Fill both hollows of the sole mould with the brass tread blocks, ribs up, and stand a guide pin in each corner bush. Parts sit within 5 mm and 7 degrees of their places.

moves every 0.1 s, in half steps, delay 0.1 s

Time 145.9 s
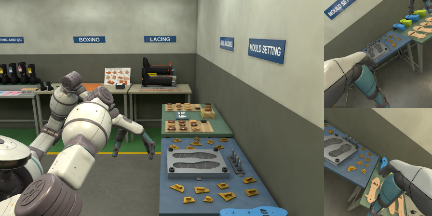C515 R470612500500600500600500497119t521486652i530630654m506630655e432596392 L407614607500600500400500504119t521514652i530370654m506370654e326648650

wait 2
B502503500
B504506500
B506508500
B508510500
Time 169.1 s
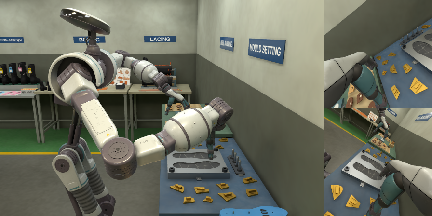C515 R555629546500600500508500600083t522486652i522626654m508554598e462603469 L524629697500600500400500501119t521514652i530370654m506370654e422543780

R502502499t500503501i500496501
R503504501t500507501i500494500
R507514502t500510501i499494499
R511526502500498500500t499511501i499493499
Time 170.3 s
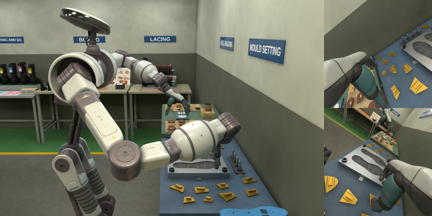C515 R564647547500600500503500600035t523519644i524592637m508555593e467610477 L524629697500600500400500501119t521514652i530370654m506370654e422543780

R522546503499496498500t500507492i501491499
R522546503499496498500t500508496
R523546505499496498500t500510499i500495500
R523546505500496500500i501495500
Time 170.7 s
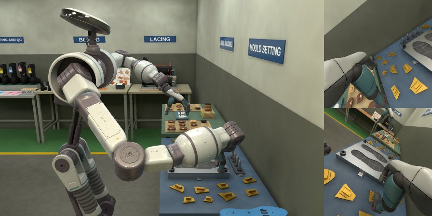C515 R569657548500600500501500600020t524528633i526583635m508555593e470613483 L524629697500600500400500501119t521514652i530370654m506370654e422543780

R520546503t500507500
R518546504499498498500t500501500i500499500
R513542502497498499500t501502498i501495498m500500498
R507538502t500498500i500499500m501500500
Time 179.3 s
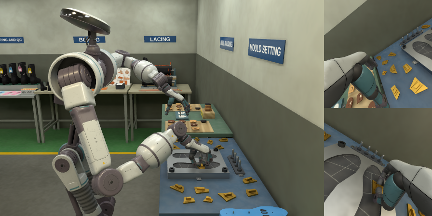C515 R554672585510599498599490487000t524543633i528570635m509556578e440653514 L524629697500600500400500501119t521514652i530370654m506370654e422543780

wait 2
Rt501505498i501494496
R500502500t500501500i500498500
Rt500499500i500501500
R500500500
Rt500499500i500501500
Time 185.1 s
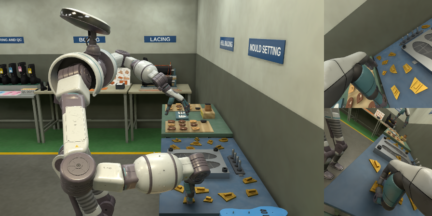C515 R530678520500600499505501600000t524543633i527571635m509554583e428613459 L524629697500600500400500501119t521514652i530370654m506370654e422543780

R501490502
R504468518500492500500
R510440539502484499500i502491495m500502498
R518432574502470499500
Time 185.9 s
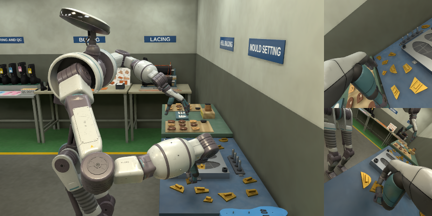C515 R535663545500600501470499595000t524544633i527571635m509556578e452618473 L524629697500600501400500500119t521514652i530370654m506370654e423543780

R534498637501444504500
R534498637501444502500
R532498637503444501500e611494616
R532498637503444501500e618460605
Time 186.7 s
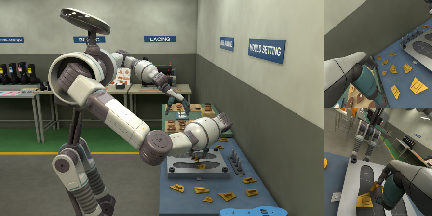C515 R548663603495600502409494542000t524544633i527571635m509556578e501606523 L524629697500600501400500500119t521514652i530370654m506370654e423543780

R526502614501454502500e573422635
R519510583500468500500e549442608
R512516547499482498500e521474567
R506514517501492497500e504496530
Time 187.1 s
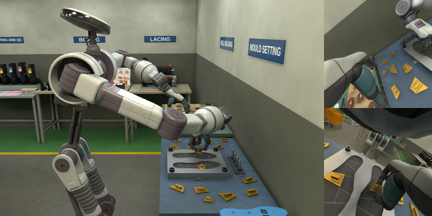C515 R553664624493600500401493513000t524544633i527571635m509556578e511594547 L524629698500600500400500501119t521514652i530370654m506370654e423543780

Re501504508
R502498499502500499500
hold
R498502501
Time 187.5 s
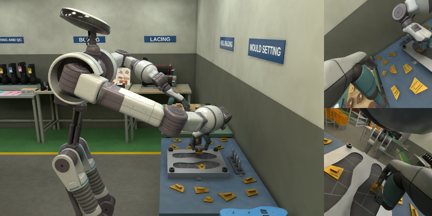C515 R553666625493600501401493511000t524544633i527571635m509556578e511595548 L524629697500600500400500501119t521514652i530370654m506370654e422543780

hold
hold
R500502500
R500506500
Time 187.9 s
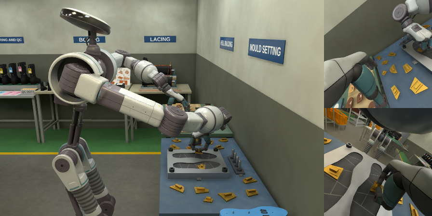C515 R553666625493600501401493511000t524544633i527571635m509556578e511595548 L524629698500600500400500501119t521514652i530370654m506370654e422543780

R501510502501500502500
R501512502
R501510502
R500510500
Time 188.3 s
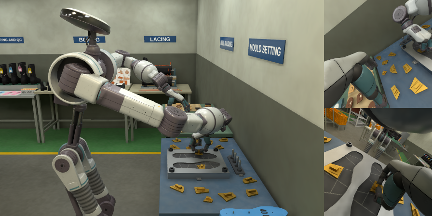C515 R553669626492600501401492511000t524544633i527571635m509556578e511596549 L524629698500600500400500501119t521514652i530370654m506370654e422543780

R499510498
R499510498
R500508500
R501504502t501507497i502490494
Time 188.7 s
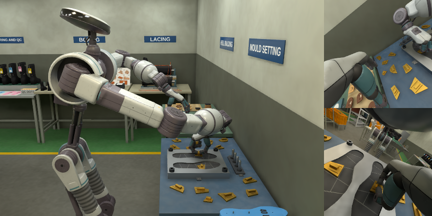C515 R553671625492600501401492511000t524544633i527571635m509556578e510597550 L524629697500600500400500501119t521514652i530370654m506370654e422543780

R499502504
R498498507
hold
R499502503
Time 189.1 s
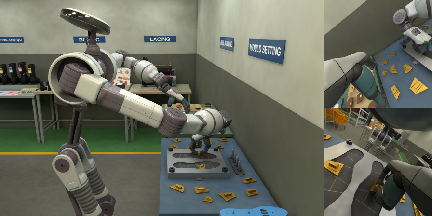C515 R553671626492600501401492511000t524544633i528571635m509556578e510597550 L524629697500600500400500501119t521514652i530370654m506370654e422543780

R500506500
R500506500
hold
hold
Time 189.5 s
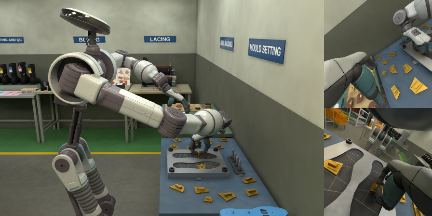C515 R553672627492600501401492511000t524544633i528571635m509556578e510597551 L524629697500600500400500501119t521514652i530370654m506370654e422543780

Rt501505498i501494496
Rt500501500i500498499
R500500500t500499500i500501500
hold
Rt500499500i500501500
Rt500499500i500501500
R500496500t500496500i500504500
R500490500t500495500i499505499
R500474500i499503500m500500501
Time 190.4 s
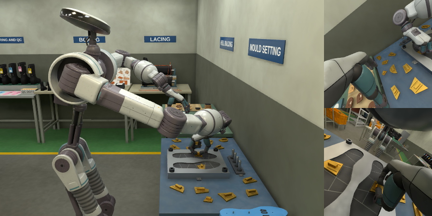C515 R553671627492600501401492511006t524539633i528576635m509556578e510597550 L524629698500600500400500501119t521514652i530370654m506370654e422543780

R500458494500504500500t500499500i499502500m500499506e507482476
R498444475500514500500t500501501m500498509e503480444
R495436451500528500500m500498509e495486408
R490436419500546500500m500500507e477494364
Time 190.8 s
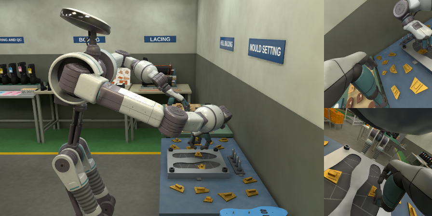C515 R553660622493600501403493521007t524539633i527578635m509554587e511594539 L524629698500600500400500501119t521514652i530370654m506370654e422544780

R487434392502562499500m500500505e457494331
R484434376502570499500m500500504e439492316
R482434373500572500500e424488321
R481438373498572501500e413482331
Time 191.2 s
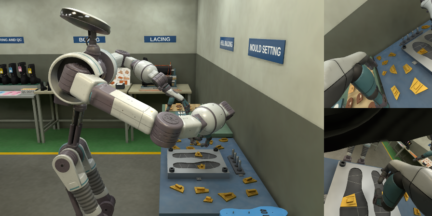C515 R550646598496600504423495564007t524539633i527578635m509554592e500592503 L524629697500600500400500501119t521514652i530370654m506370654e422543780

R484438376498574501500e403474341
R484448376500574500500e395470353
R481464375498572501500e387470366
R483478374498572501500e381466381
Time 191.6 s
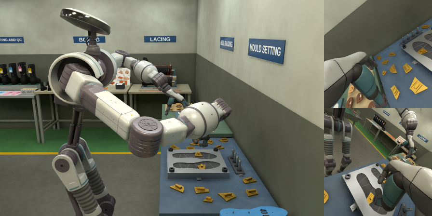C515 R547635572499600503466497594007t524539633i527578635m509554593e478585472 L524629698500600500400500501119t521514652i530370654m506370654e422544780

R484492376498572501500e377464393
R484500376498572501500e375460404
R484502378497570499500e378454418
R487498390497564499500
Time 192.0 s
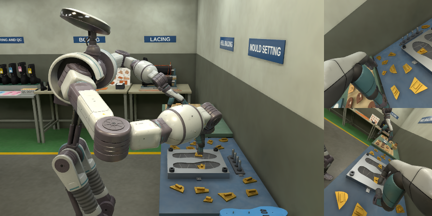C515 R544634545500600501519499598007t524539633i527578635m509554593e453577451 L524629697500600500400500501119t521514652i530370654m506370654e422544780

R486500407498554501500
R491502439498536501500
R497500467498520501500
hold
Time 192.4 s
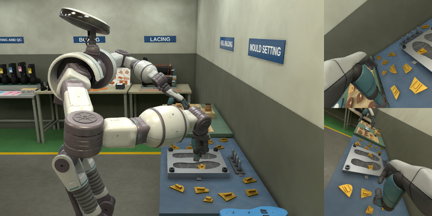C515 R541634531500600500546500589007t524539633i527578635m509554593e440570444 L524629697500600500400500501119t521514652i530370654m506370654e422543780

R501502497
hold
hold
hold
hold
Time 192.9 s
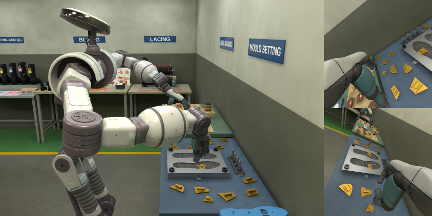C515 R542634531499600500547500588007t524539633i527578635m509554593e439570444 L524629697500600500400500501119t521514652i530370654m506370654e422543780

L501500502
hold
L499500504
L498498505
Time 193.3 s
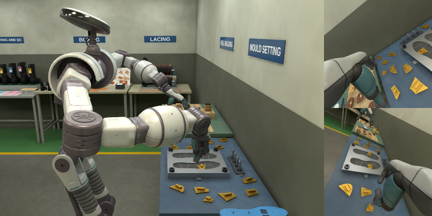C515 R542634531499600500547500588007t524539633i527578635m509554593e439570444 L524629698500600500400500501119t521514652i530370654m506370654e422543780

L498498507502498499500
L498498507
L498500507e496496501
L499500509500498500500e494496502
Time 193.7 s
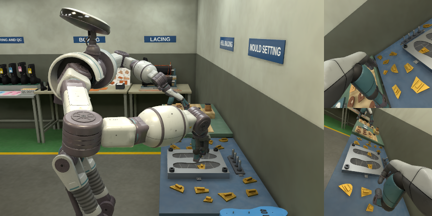C515 R542634531499600500547500588007t524539633i527578635m509554593e439570444 L524629699500600501400500500119t521514652i530370654m506370654e420544780

L500496511e494498500
L497500510
L497498510502498499500
R500500500 L497500510
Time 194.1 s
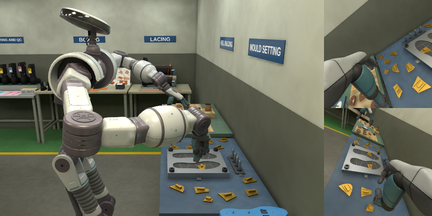C515 R542634531499600500547500588007t524539633i527578635m509554593e439570444 L523628701500600501400500498119t521514652i530370654m506370654e418545781

L497498510e492504503
L499498509500498500500e492502503
L499500509e492504503
L496502508e492508503
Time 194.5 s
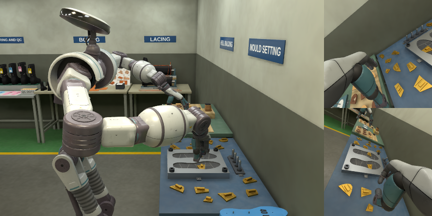C515 R542634531499600500547500588007t524539633i527578635m509554593e439570444 L523628703500600502400500497119t521514652i530370654m506370654e416546781

L498500507500498500500e492510503
L498500505e494510502
L497502503
hold
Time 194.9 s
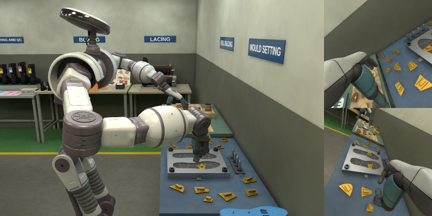C515 R542634531499600500547500588007t524539633i527578635m509554593e439570444 L523628704500600502400500496119t521514652i530370654m506370654e414549781

L498502501
Le498510501
L499502498e498512501
L501502497e498512501
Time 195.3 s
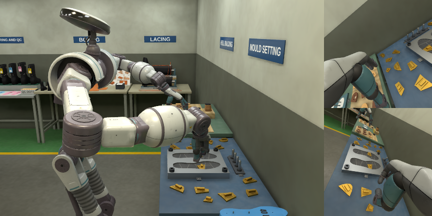C515 R542634531499600500547500588007t524539633i527578635m509554593e439570444 L522629704500600502400500496119t521514652i530370654m506370654e414550781

L501500496498500501500e497516499
L502500493e490558495
L502500493e499514498
L502504489500502500500e510502499
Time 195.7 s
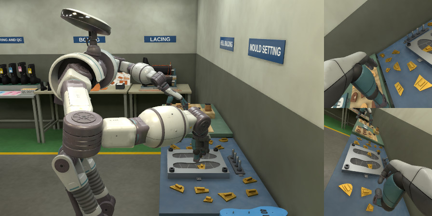C515 R542634531500600500547500588007t524539633i527578635m509554593e439571444 L523628703500600501400500496119t521514652i530370654m506370654e413554781

R498506501500500500500 L502514487e515504499
L505508485498502501500e512510498
L505502485500504500500e510510499
L502504487
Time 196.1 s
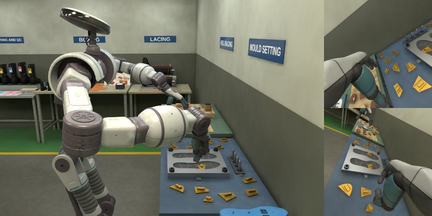C515 R542634531500600500547500588007t524539633i527578635m509554593e439570444 L523629701500600500400500498119t521514652i530370654m506370654e415556781

L501500491500502500500
L501500491498502501500e506506498
L503500490e506502500
L504500492500502500500
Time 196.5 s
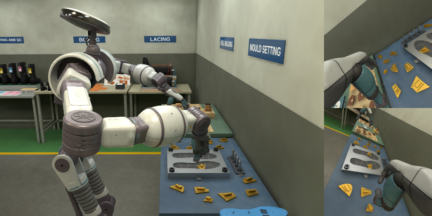C515 R542634531500600500547500588007t524539633i527578635m509554593e439570444 L524629699500600500400500500119t521514652i530370654m506370654e416558780

L504500492
L502502493500502500500
L502500495
L501498496e504494501
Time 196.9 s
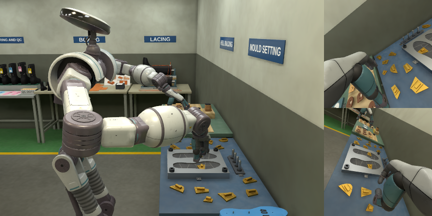C515 R542634531500600500547500588007t524539633i527578635m509554593e439570444 L524629697500600500400500501119t521514652i530370654m506370654e417560780

hold
L501498497
hold
hold
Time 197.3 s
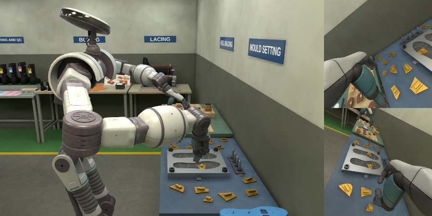C515 R542634531500600500547500588007t524539633i527578635m509554593e439570444 L524629697500600500400500501119t521514652i530370654m506370654e418559780

hold
R508504499500498500500 L500514500500496500500
R521512499500496500500 L500536500500488500500
R549528502500488500500 L501586502500470500500
R579542506500478500500 L502628506500454500500
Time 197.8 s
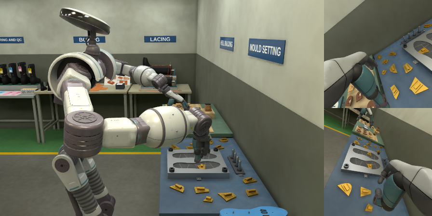C515 R544636531500600500545500590007t524539633i527578635m509554593e444573447 L524634697500600500400500494119t521514652i530370654m506370654e419566779

R605558508500472500500e599552558 L501656504500444500500
R619564507499470498500e611550573 L503648503500446500500
R623566507499468498500e616550588 L501606502502460499500
R619564507499468496500e616544601 L499556503501478497500
